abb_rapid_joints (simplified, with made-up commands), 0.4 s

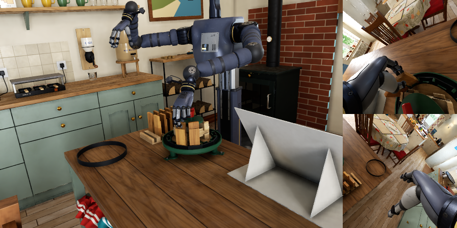R joints 80 56 -42 108 -111 103 -142, 531 -303 495, 0 0 -100, 100 0 0, 96, tips 15 -12 123, 21 106 124, 4 106 125, -13 107 122, -28 104 102. L joints 74 31 -87 68 45 -59 64, 713 216 174, 1 0 -100, -97 -23 -1, 21, tips 15 -29 124, 24 -64 125, 6 -65 126, -10 -41 63, -21 -39 57. Torso joints 789. Base. Camera 1549 895 560, -72 -63 -30, -64 77 -7
T_ROB_R: MoveAbsJ [80.3,56.4,-42.2,107.7,-111.2,102.7,-141.6], v10, fine, tool0;
T_ROB_R: g_MoveTo 96.0;
T_ROB_R: Set_thumb [14.9,-12.1,123.1];
T_ROB_R: Set_index [21.1,105.7,124.2];
T_ROB_R: Set_middle [4.0,106.3,125.3];
T_ROB_R: Set_ring [-12.5,106.7,121.6];
T_ROB_R: Set_little [-28.1,104.4,102.2];
T_ROB_L: MoveAbsJ [73.7,30.6,-87.2,67.6,45.1,-58.6,63.8], v10, fine, tool0;
T_ROB_L: g_MoveTo 20.6;
T_ROB_L: Set_thumb [15.1,-29.0,124.5];
T_ROB_L: Set_index [23.6,-64.5,125.4];
T_ROB_L: Set_middle [6.0,-64.7,125.7];
T_ROB_L: Set_ring [-9.7,-41.2,62.8];
T_ROB_L: Set_little [-21.3,-39.4,57.2];
Set_torso [788.6];
Set_base [0.0,0.0,0.0];

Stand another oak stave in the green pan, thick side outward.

T_ROB_R: MoveAbsJ [80.1,56.5,-42.1,107.8,-111.2,102.5,-141.6], v10, fine, tool0;
T_ROB_R: Set_thumb [14.9,-12.0,123.1];
T_ROB_L: MoveAbsJ [76.1,31.4,-87.8,71.8,46.5,-61.0,63.7], v80, fine, tool0;
T_ROB_L: g_MoveTo 21.0;
T_ROB_L: Set_thumb [14.4,-28.8,124.5];
T_ROB_L: Set_index [23.6,-65.2,125.5];
T_ROB_L: Set_middle [6.0,-65.4,125.7];
T_ROB_L: Set_ring [-9.7,-40.2,65.1];
T_ROB_L: Set_little [-21.2,-39.3,58.6];
Set_torso [789.6];
